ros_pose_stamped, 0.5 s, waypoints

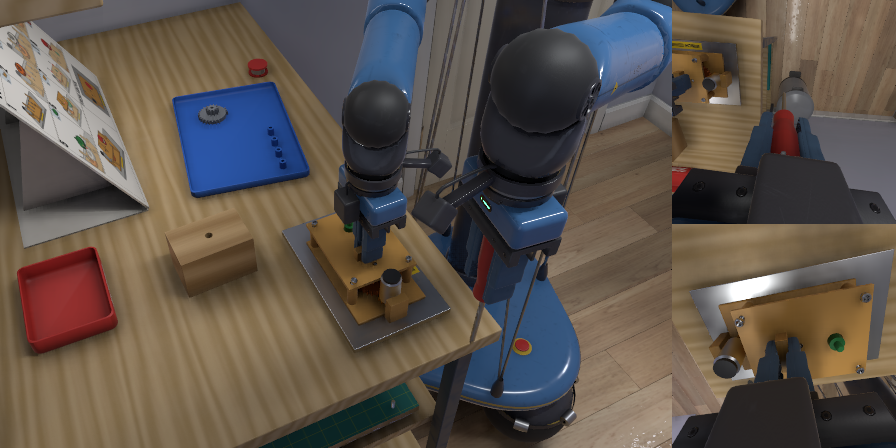R 473 -141 71, 0 0 -100, -69 -72 0, 11. L 614 21 236, 0 0 -100, 77 64 0, 27. Base. Camera 1045 14 723, -66 -23 -72, -34 94 0
right_pose: {position: {x: 0.4731, y: -0.1413, z: 0.0709}, orientation: {x: 0.928, y: -0.373, z: 0.000, w: 0.001}}
right_gripper: {position: 0.0110}
left_pose: {position: {x: 0.6137, y: 0.0215, z: 0.2356}, orientation: {x: 0.426, y: 0.905, z: -0.001, w: 0.003}}
left_gripper: {position: 0.0267}
base: {forward: 0.0000, left: 0.0000, turn_left: 0.000}

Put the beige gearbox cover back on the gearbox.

right_pose: {position: {x: 0.4727, y: -0.1408, z: 0.0705}, orientation: {x: 0.928, y: -0.373, z: -0.001, w: 0.001}}
right_gripper: {position: 0.0317}
left_pose: {position: {x: 0.6135, y: 0.0213, z: 0.2360}, orientation: {x: 0.426, y: 0.905, z: -0.001, w: 0.003}}
left_gripper: {position: 0.0003}
base: {forward: 0.0000, left: -0.0001, turn_left: 0.000}
